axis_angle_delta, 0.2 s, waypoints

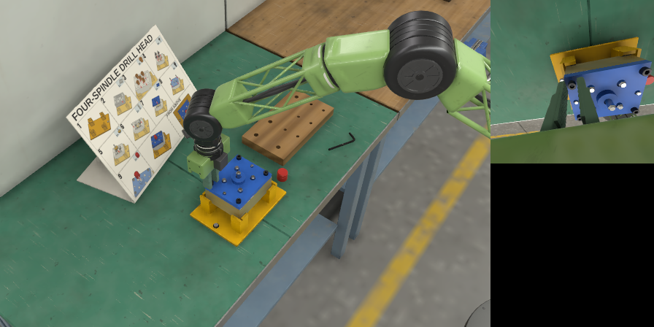R 1028 259 112, 0 0 -100, -16 -99 0, 18. Base. Camera 586 1025 1202, 27 -60 -75, -91 -42 0

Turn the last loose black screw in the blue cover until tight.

position: 0.0 -0.1 0.2; rotation: 0.00 0.00 1.00 20.0
base: 0.0 0.1 0.0
